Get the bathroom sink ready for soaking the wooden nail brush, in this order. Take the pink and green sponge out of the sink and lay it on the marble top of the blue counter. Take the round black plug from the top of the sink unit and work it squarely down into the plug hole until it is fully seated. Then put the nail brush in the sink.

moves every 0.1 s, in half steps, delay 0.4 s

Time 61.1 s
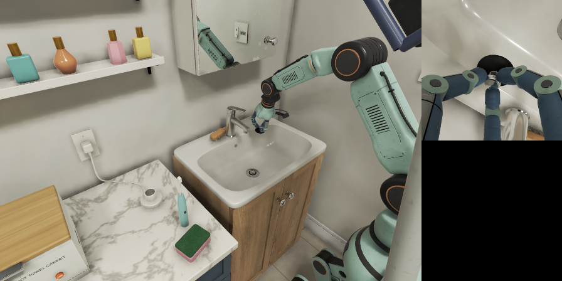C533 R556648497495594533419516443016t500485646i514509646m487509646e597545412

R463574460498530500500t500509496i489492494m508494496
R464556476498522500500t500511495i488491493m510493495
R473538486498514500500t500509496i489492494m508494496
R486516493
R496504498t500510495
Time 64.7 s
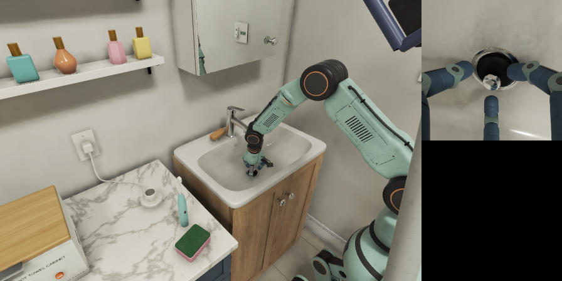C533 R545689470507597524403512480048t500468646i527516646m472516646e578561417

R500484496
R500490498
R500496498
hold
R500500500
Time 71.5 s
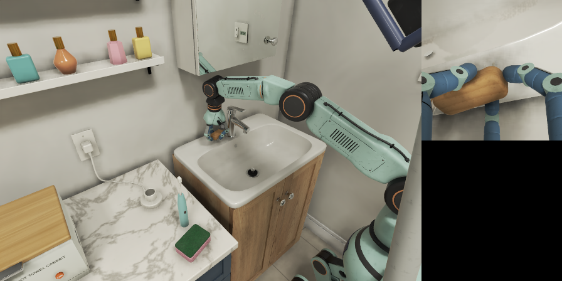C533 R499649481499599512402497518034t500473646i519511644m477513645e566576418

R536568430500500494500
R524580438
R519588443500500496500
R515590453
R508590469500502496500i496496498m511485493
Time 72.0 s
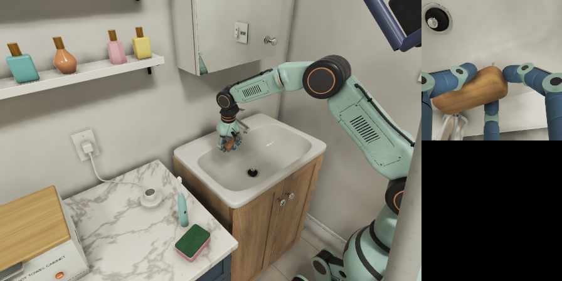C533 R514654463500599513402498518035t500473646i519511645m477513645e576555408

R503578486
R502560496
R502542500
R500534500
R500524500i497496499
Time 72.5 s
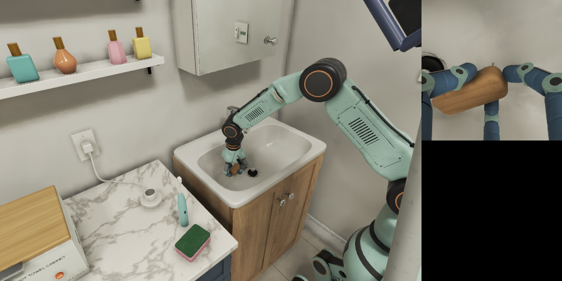C533 R519677450504599513402501518035t500473646i519511645m477513645e572558407

hold
R500500500
hold
hold
Rt500507497i498498499m506493497
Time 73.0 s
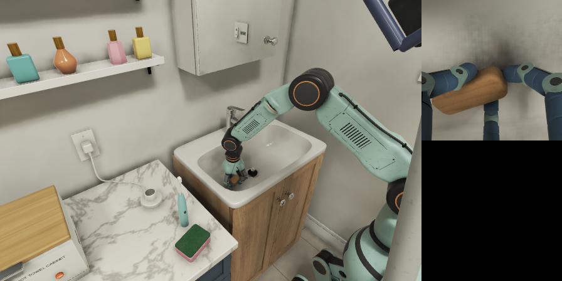C533 R519689449504599513402502519035t500473646i519511645m477513645e568565410

R500498500t500501500i500501500m501500500
Rt500498500i502501500m498501500
R500496500t500496500i504502500m496502500
Rt500489500i512507501m491505500
R500494500t500485500i515509501m486508500
R500480500t500490500i513508501m490506500
R500462500m495503500
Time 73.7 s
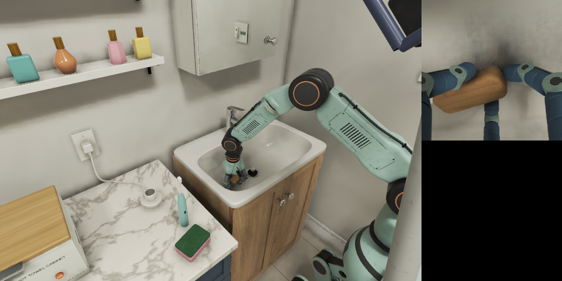C533 R519689449504599513402502519037t500471646i520511645m475514646e568565410

R502442498
R504430494
R509418485i501501500
R515412479
R520408473
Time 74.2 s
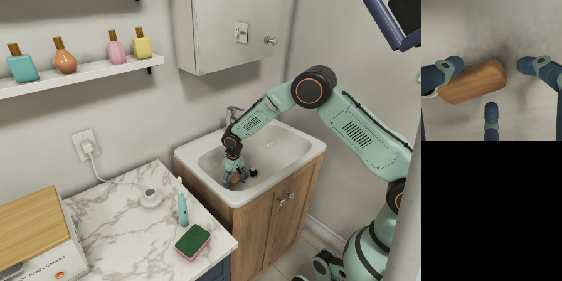C533 R519684449504599513402502519068t500457646i535520646m463521646e569562408

R522408471
R522412471
R522422471
R517442479
R509462487
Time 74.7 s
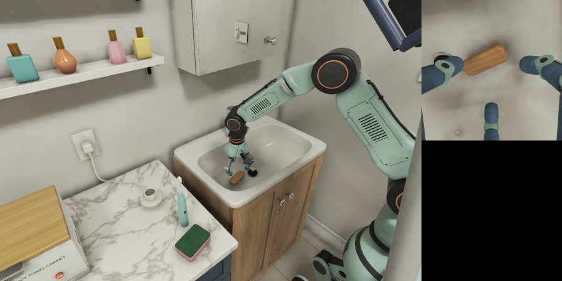C533 R522662445504599513402501519069t500457646i537521646m463521646e579548401

R504482494
hold
hold
hold
hold
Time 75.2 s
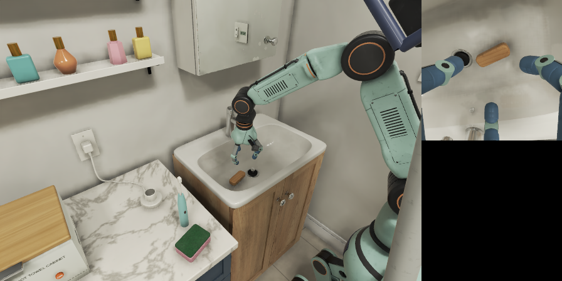C533 R527644438504599513402501519069t500457646i537521646m463521646e589538393

hold
hold
hold
hold
hold
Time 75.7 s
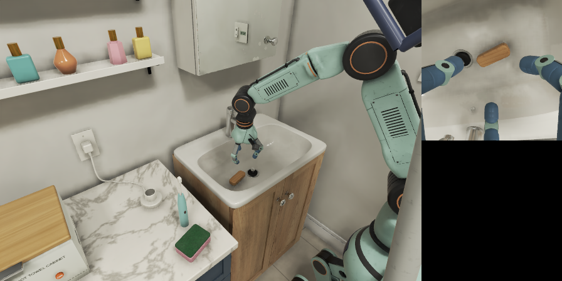C533 R528643438504599513402502519069t500457646i537521646m463521646e590537393

hold
hold
hold
hold
hold
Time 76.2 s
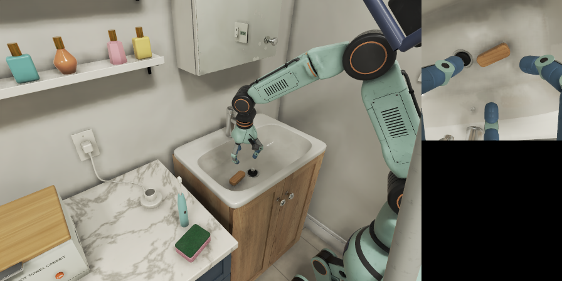C533 R528643438504599513402502519069t500457646i537521646m463521646e590537393

done
